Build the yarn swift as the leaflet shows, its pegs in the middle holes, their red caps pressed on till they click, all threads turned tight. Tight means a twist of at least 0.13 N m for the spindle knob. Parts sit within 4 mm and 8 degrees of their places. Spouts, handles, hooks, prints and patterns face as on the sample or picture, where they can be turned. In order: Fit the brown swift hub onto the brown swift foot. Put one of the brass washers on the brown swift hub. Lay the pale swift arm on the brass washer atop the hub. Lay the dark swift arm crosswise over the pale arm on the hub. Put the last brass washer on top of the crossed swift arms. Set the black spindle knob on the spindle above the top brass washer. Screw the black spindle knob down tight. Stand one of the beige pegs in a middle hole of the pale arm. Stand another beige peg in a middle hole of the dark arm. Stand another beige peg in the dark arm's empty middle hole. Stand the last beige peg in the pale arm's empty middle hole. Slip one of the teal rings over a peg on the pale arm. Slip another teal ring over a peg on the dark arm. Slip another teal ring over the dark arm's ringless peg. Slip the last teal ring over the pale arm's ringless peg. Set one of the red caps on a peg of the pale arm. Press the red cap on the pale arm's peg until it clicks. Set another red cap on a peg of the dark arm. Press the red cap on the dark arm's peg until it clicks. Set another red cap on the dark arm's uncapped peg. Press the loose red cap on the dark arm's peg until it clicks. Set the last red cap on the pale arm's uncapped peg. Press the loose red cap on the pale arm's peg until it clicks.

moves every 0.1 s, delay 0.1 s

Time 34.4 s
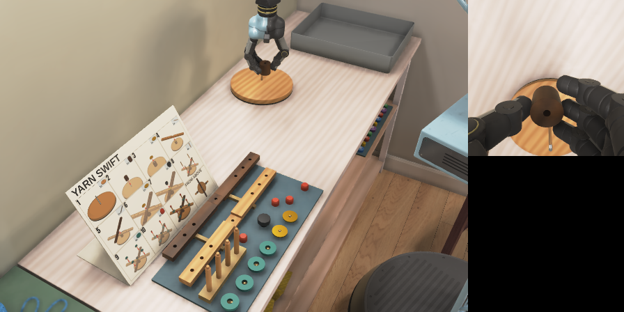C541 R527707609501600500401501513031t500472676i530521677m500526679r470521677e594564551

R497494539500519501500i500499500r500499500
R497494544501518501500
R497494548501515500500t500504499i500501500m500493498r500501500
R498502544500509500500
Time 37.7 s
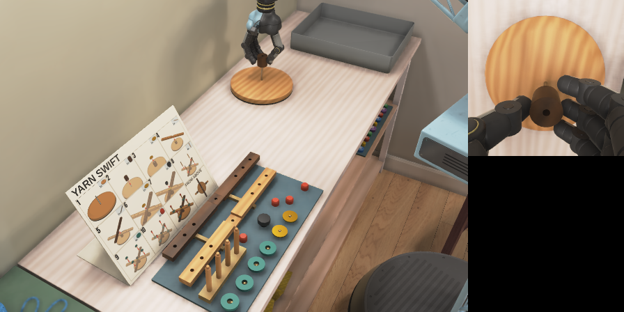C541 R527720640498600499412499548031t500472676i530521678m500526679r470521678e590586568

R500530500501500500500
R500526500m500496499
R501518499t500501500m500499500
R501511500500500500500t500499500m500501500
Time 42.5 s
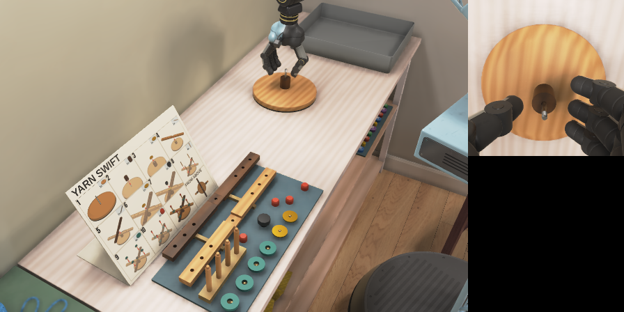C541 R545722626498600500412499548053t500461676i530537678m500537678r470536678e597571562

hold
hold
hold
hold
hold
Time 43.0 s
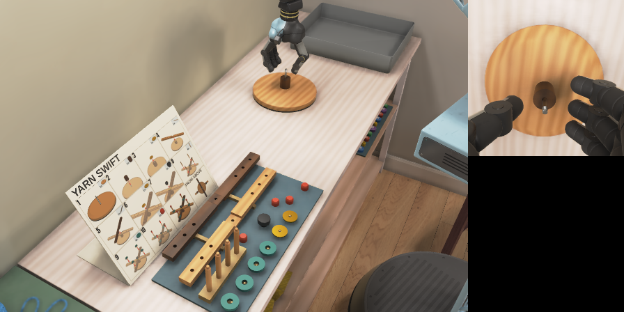C541 R545720626499600500412499548053t500461676i530537678m500537678r470536678e598569561

Rt500497501i500505501m500503501r500505501
Rt500485505i500520502m500516504r500523503
Rt500465505i500555498m500533504r500555498
Rt500454500i500572486m500545500r500572485
Rt500460496i500564477m500537497r500563477
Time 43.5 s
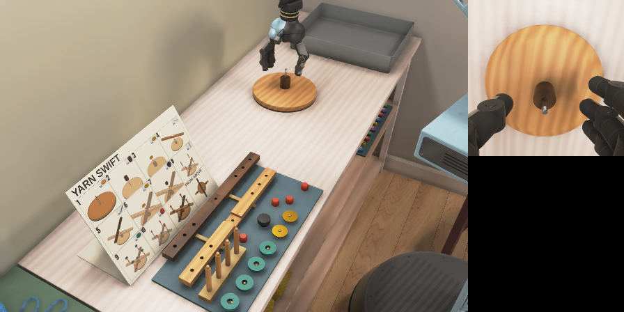C541 R545720626499600500412499548096t500440681i530572681m500560683r470573681e598569561

Rt500474494i500529486m500523495r500537480
Rt500488496i500515488r500516488
Ri500508493r500506495
Ri500507494
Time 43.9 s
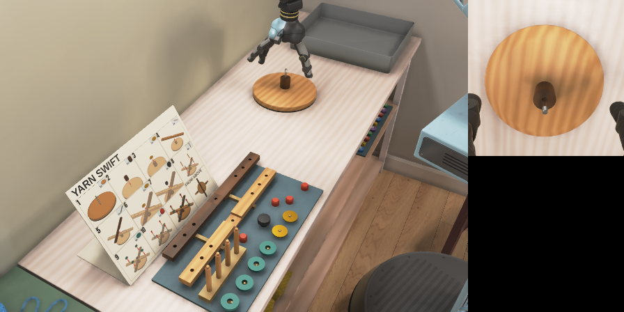C541 R545720626499600500412499548152t500409677i530619661m500590678r470622659e598569561

R500496500t500502499m500496500
R500490499t500506500m500493500
R499482493t500509500m500490500
R498475483500499500500t500510500m500490500
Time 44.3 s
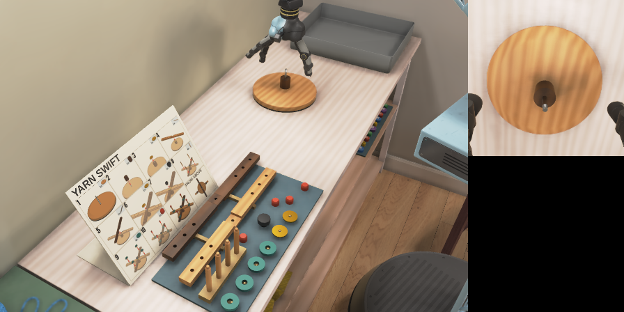C541 R545717625499600500412499548149t500412676i530625657m500584678r470625657e598568561

R497477469500497500500t500510500m500490500
R496490455500493499500t500508500m500490500
R495501448500489499500t500507500m500489500
R495505449500485499500t500506499m500489500
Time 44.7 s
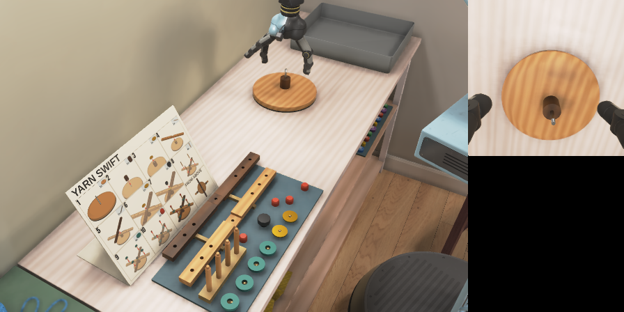C541 R544710610499600500409499542125t500423677i530625657m500572678r470625657e600559552

R496505454500482500500t500506499m500488500
R497505457499481500500t500507499m500488500
R496505458499481500500t500508500m500488500
R497505458499481499500t500509500m500489500
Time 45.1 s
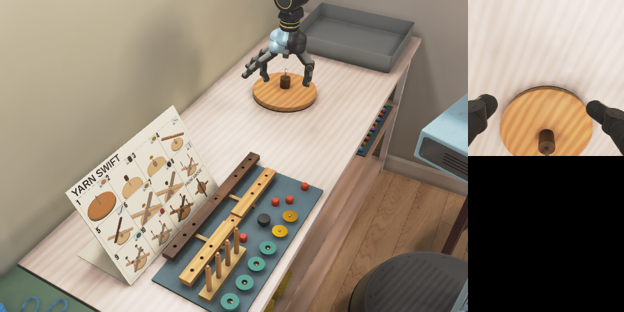C541 R542713591499600500401499516103t500431676i530625657m500557678r470625657e600554545

R497505459500481499500t500509500m500489497
R496504459500481500500t500509500m500488492
R496504459500481500500t500509500m500488487
R497505459499481500500t500510500m500490485
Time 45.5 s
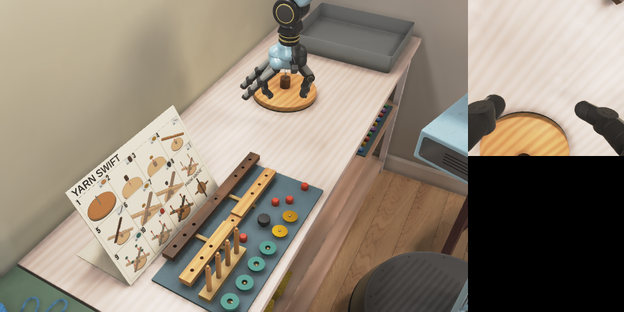C541 R541715573499600500401499488079t500440676i530625657m500542673r470625657e599551540

R496505459499481500500t500510500m500497493
R496505459500481500500t500510496m500498494
R497504459500481500500t500510491m500499498
R497504458500481499500t500511487
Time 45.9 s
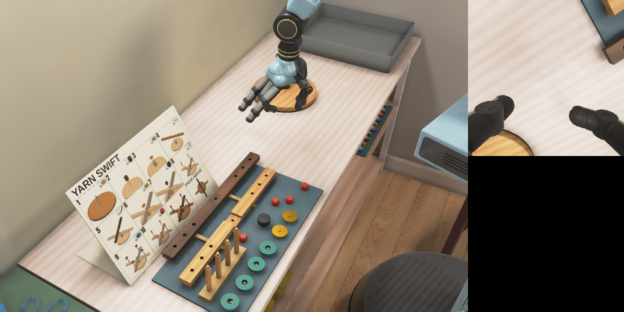C541 R539717555500600500408499460060t500452674i530625657m500535661r470625657e598550534

R496504459500481499500t500510486
R496505458500481500500t500507496i500499501m500495498r500499501
R496505458499481500500t500497502i500500501m500499500r500501500
R497505459499481500500t500499499
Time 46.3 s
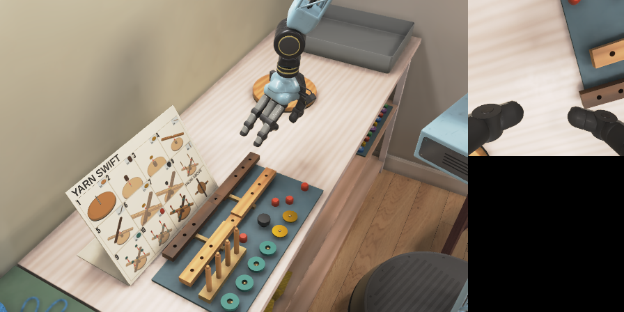C541 R538719537500600500424500435046t500464662i530624657m500532660r470624657e594549528

R497505459500481500500t500501497m500499500r500499500
R497505458500481500500t500504498i500497503m500494498r500497503
R497505459500481500500t500501498i500502498m500501500r500502498
R496505460500481500500t500500498i500502498e490502480
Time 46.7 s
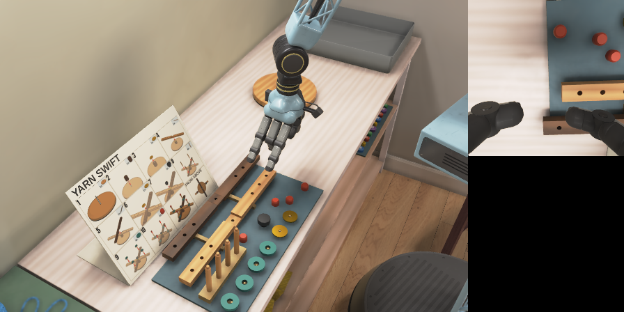C541 R537721519501600500445500416043t500464660i530623659m500530659r470621660e591549521

R496504459500481500500r500504496e490502479
R496504458500481500500e490503481
R497504459500481500500m500501500r500503497e490504483
R497505459500481500500e490504482
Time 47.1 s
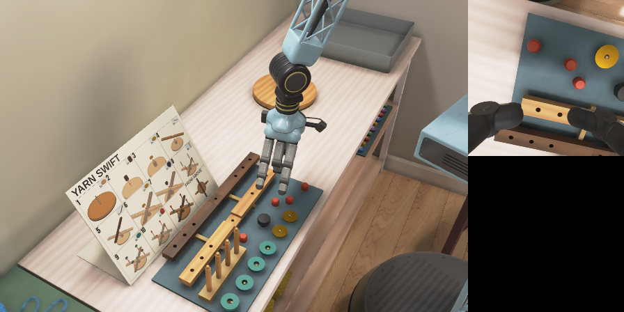C541 R535723502501600501471501404046t500464658i530625657m500533660r470622660e586550512

R497505457499481500500e490505481
R496505457499481500500e489506481
R496505455500483500500e489506478
R496506449500485500500
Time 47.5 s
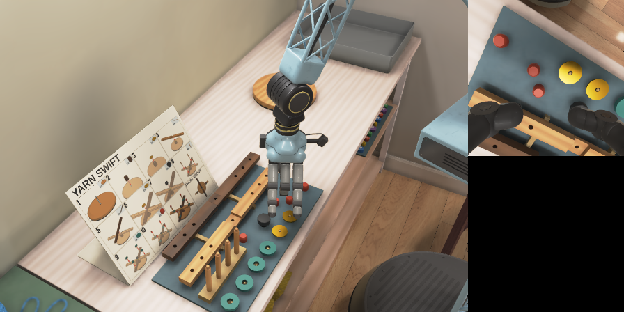C541 R534725483501600501499501400047t500463658i530625657m500534660r470622659e582552504

R496510450500489500500
R496517458500494500500
R498520472
R499519486499499501500
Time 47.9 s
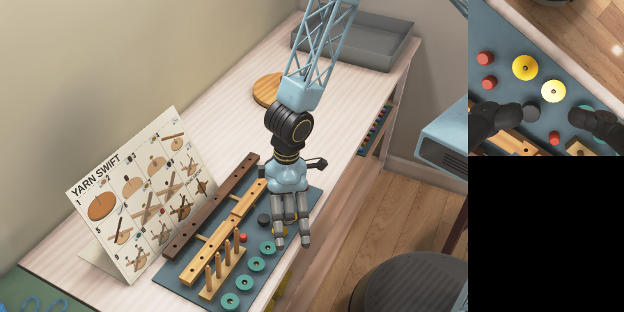C541 R532731464501600501513501401047t500463658i530625657m500534660r470623659e576557492

R500512496
hold
R500500500500500500500
hold
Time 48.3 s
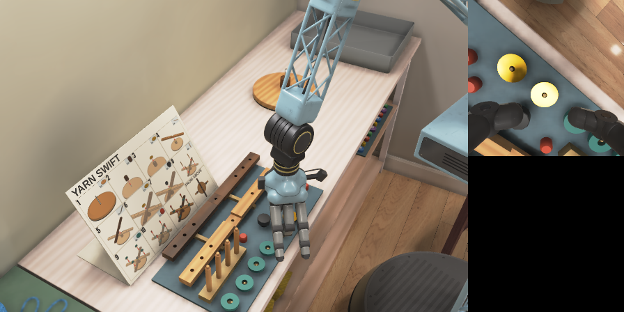C541 R532735462500600501514501401047t500463658i530625657m500534660r470623659e572561488

hold
R500500501
hold
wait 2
R500505500
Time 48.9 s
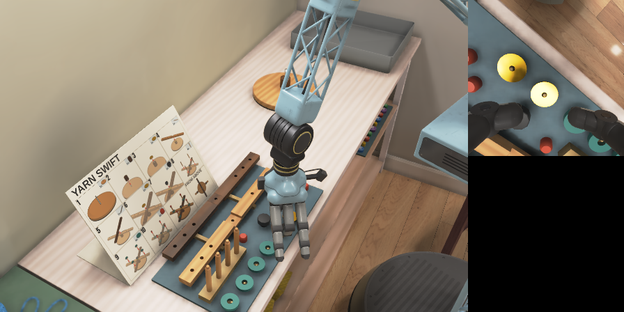C541 R532735462500600501514501401047t500463658i530625657m500534660r470623659e572561488

R500510501
R499516501
R500519500
R500519500
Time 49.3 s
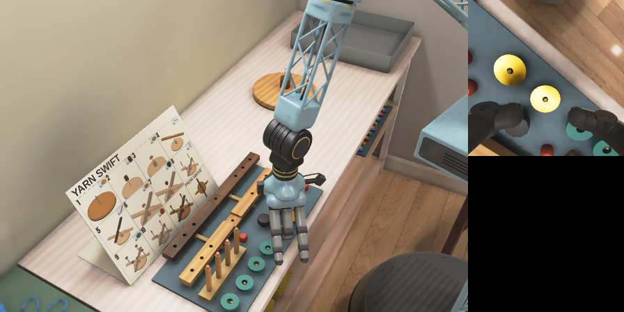C541 R532741462501600501514501401047t500463658i530625657m500534660r470623659e570564487

R500517500
R500514501
R500512500t500501499m500498500r500502498
R500508500t500504499m500495500
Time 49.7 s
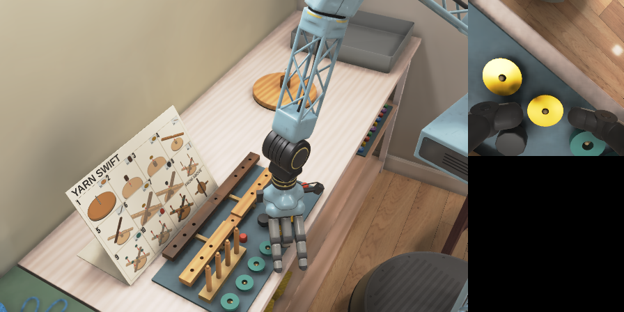C541 R532748462501600501514501401047t500463658i530625657m500534660r470622659e566570484

R500505500t500508500
Rt500509500m500495500
Rt500506500m500495500
Rt500499500m500499500
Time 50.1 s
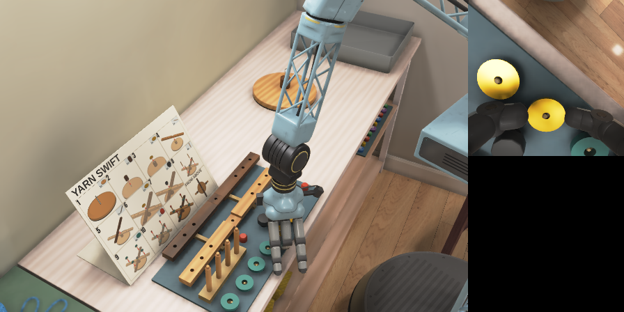C541 R531749462500600501514501401036t500470658i530625657m500529660r470622660e565571483

Rt500500499i500498502m500497499r500502498
R501501500t500502498i500493506m500494497r500498502
Rt500504498m500493497r500494505
Ri500493506r500492506
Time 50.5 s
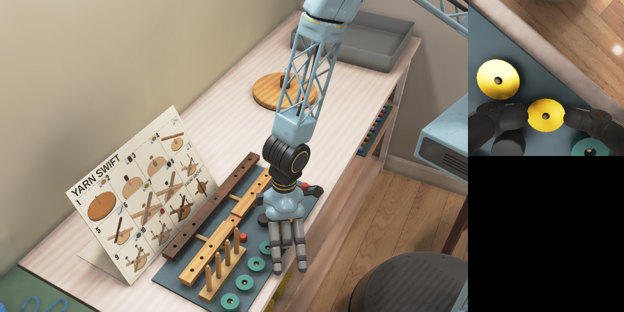C541 R532750462500600501514501401035t500469657i530621660m500528659r470620662e565571483

Rt500505499i500492506m500493498r500492506
Ri500492506r500493505
Ri500492506r500493505
Ri500492505
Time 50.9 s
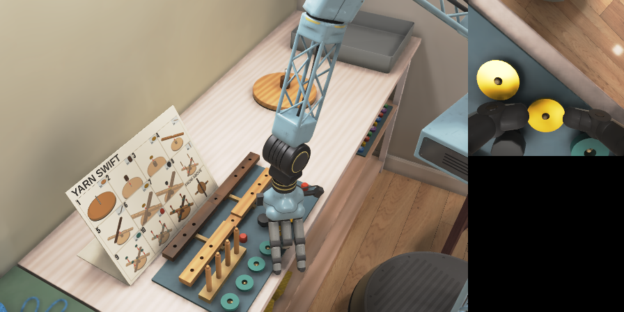C541 R532749462500600501514501401034t500470657i530612667m500527659r470612667e565571483

R500499500
R500494500i500497502r500496502
R500487501i500496502
R500473503i500496502r500497502
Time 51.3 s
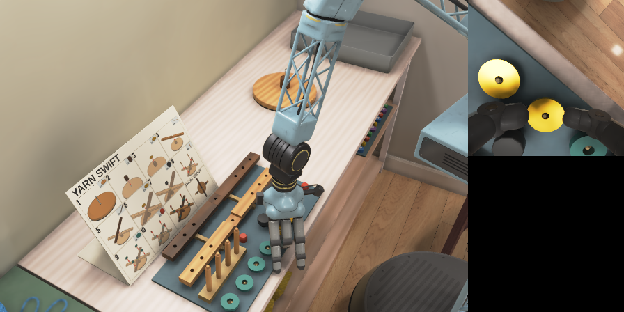C541 R532748462500600501514500401034t500470658i530606671m500527659r470609670e565571484

R501462506i500497501r500494504
R502458518i500497501
R503463532i500496502r500497501
R504474544i500495502
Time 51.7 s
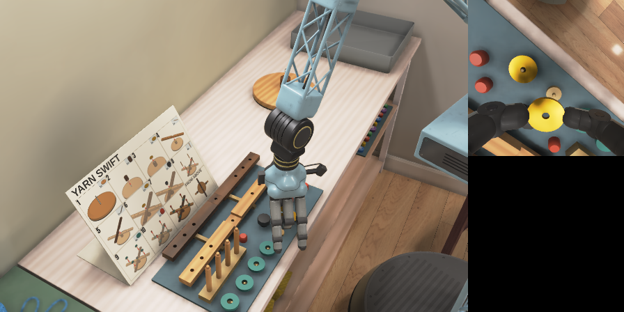C541 R532732467500600501514501401034t500470658i530601674m500527659r470603673e573560491

R505485550i500495502r500500499
R506493553r500496502
R505494554i500498501r500494503
R505495555
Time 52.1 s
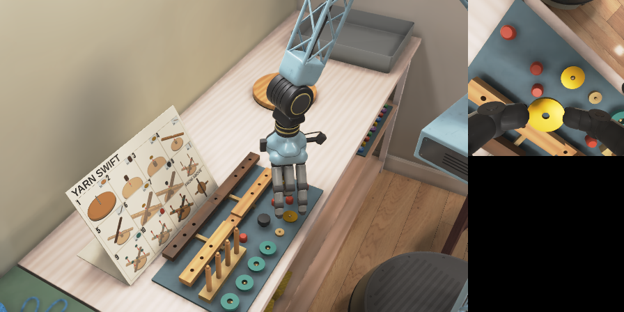C541 R534726489500600501514500401034t500470658i530596676m500527659r470601674e581554507

R506495555
R506495554t500505498r500497501
R506494553
R505494554
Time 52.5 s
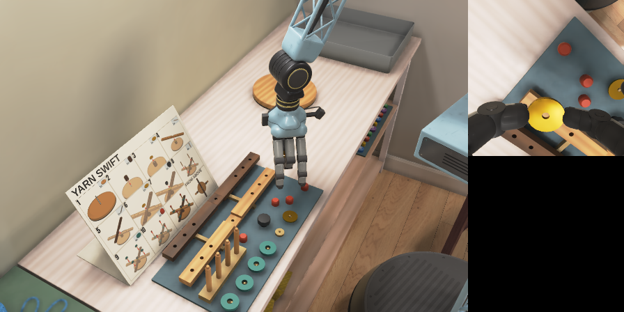C541 R536724512501600500514500401034t500470658i530595676m500527659r470596676e588553523

R505494554
R505494554
R505494554
R506495554e518502526
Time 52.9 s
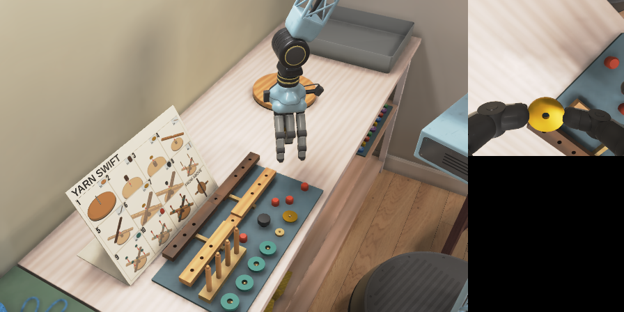C541 R538721535501600500514500401034t500470658i530595676m500527659r470595676e596553538

R506495554
R505494553
R505494554
R505494555
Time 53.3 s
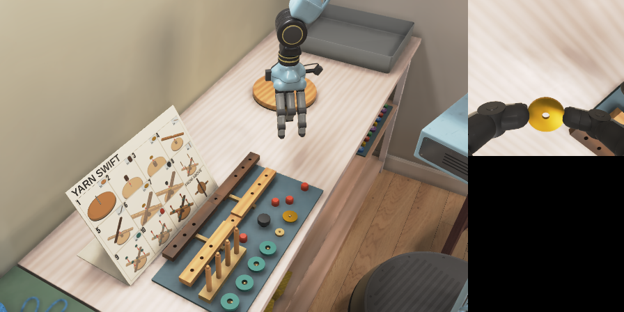C541 R540719558501600500514500401034t500470658i530595676m500527659r470595676e604554550

R506494554
R506495554
R506495553
R505494554
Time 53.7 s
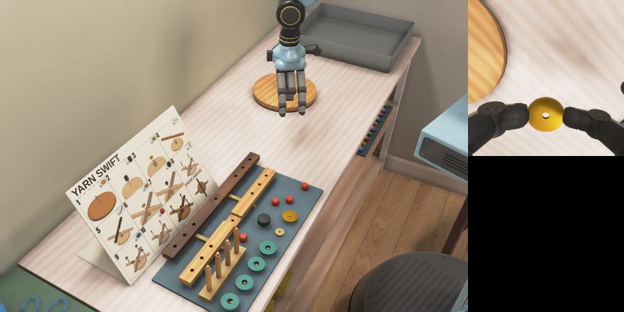C541 R543717582501600500514500401034t500470658i530595676m500527659r470595676e613558562

R505494554
R505495554
R505495553
R506494553
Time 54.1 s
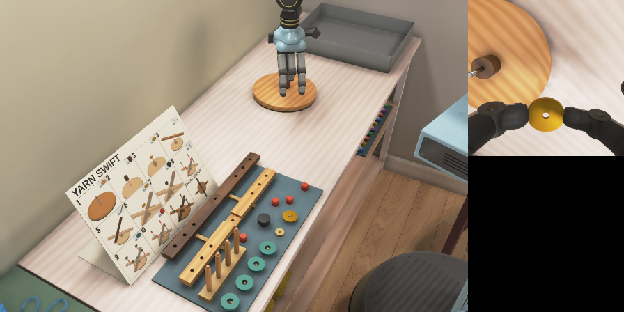C541 R545714605501600500514500401034t500470658i530595676m500527659r470595676e619563572

R506495552
R505504545
R503512535
R502516520
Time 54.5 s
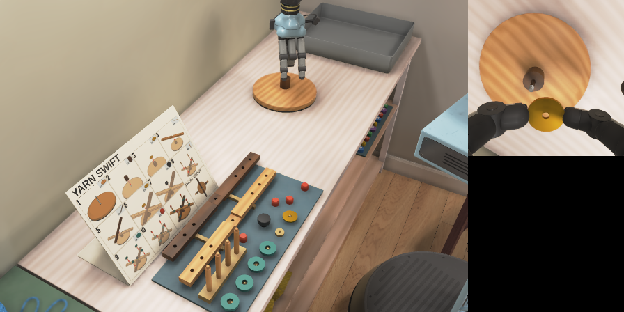C541 R547715625501600500514499401034t500470658i530595676m500527659r470595676e624571580

R501514507
R500508500
hold
hold
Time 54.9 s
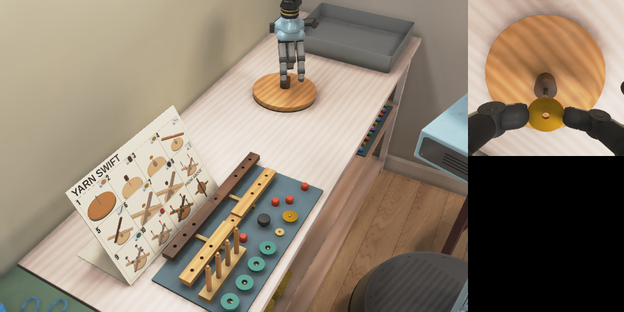C541 R547720629501600500514500401034t500470658i530595676m500527659r470595676e623576584

hold
R500500500
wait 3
R500505500501500500500
R500511500502500499500
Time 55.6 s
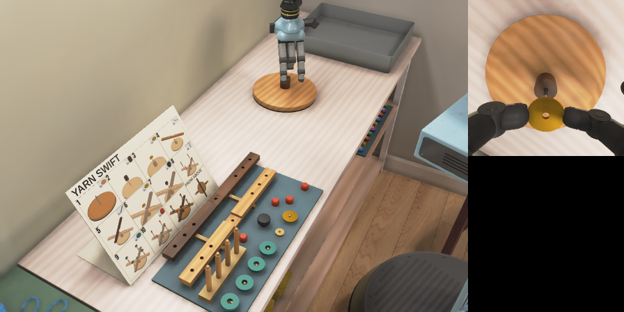C541 R547719629501600500514500401034t500470658i530595676m500527659r470595676e623576583

R500515500502500499500
R500514501
R500512500501500500500
R500509500
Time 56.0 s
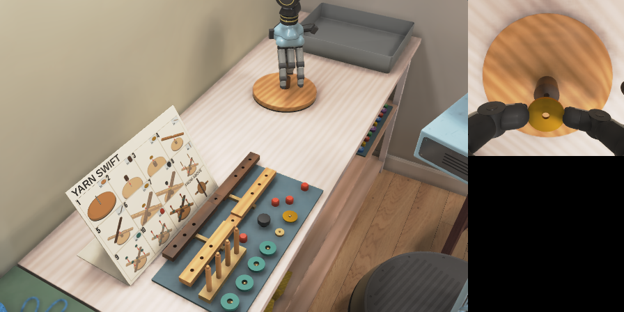C541 R547725629502600503514502401034t500470658i530595676m500527659r470595676e620578584

hold
R500501500
hold
hold
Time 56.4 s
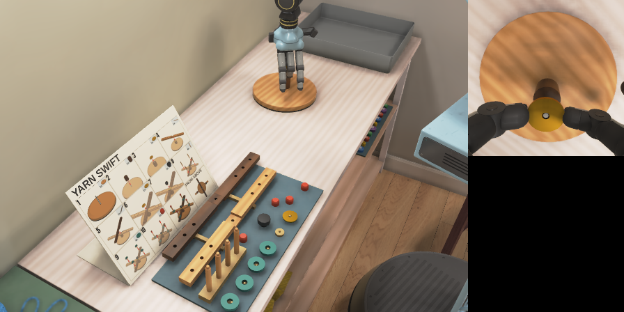C541 R547727629502600503514503401034t500470658i530595676m500527659r470595676e619579584

R500504500
R500509500
R500515500
R500517500t500504498m500495499
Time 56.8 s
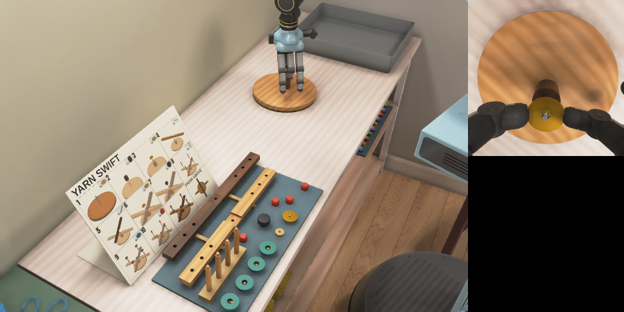C541 R547729629502600503514503401034t500470658i530595676m500527659r470595676e618581585

R501514500t500501500m500498500
R500509500t500499500m500501500
hold
R500500500t500499500
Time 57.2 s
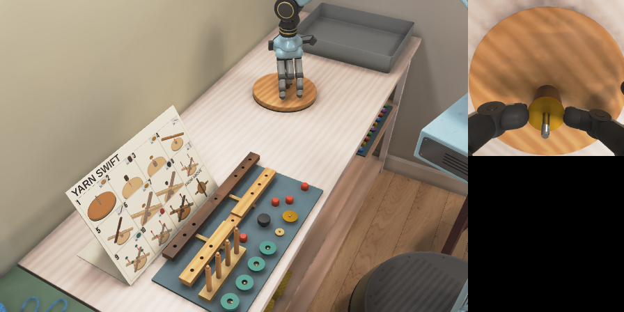C541 R547735629502600503514503401035t500470658i530595676m500528660r470595676e617584586

Rt500499500m500501500
Rt500496500m500503500
R500499499t500493502i500510495m500506502r500510495
Ri500519490r500517491
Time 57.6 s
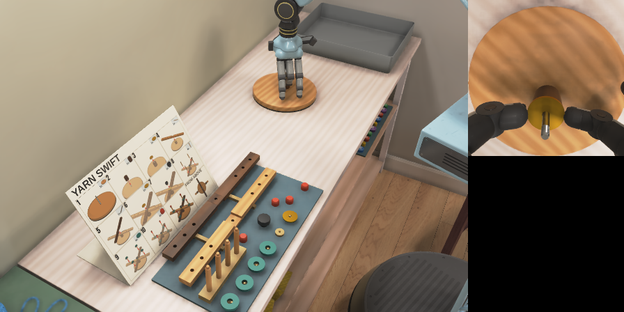C541 R547735629502600503514503401038t500468658i530595676m500530660r470595676e617584586

Rt500496501i500520488r500517490
Ri500515490r500516489
R500497500i500511491m500501500r500514489
R500492500i500511490r500511492
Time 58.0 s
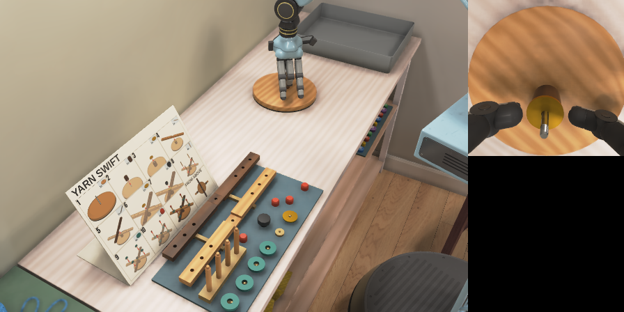C541 R547735629502600503514503401049t500463659i530613666m500535662r470613666e617584586

R500483500i500509493r500507495
R501474501
R501473500i500504496r500501499
R500480500
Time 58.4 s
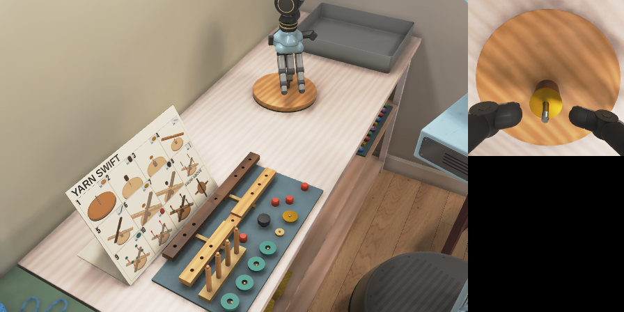C541 R547728629502600503514503401050t500462659i530622659m500535662r470624657e619580584

R499489500
hold
hold
hold
